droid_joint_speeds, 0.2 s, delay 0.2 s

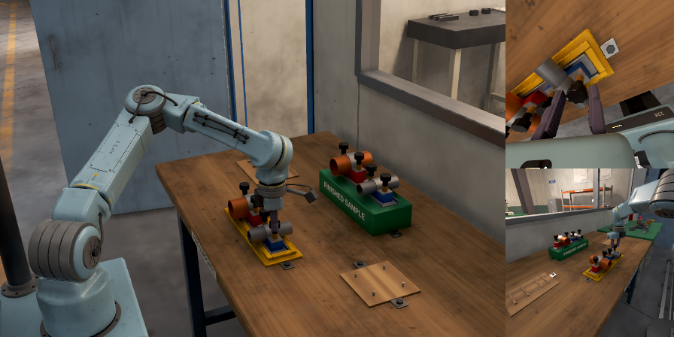R joints -55 64 -82 110 42 88 125, 532 57 90, 1 0 -100, -37 -93 0, 37. Torso joints 532. Base. Camera 99 -1048 774, 30 86 -41, 93 -35 -6

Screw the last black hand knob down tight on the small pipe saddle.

[0.17, -0.33, 0.46, -0.11, -0.17, -0.47, -1.69, 0.49, 0.001, 0.000, 0.000, 0.00]
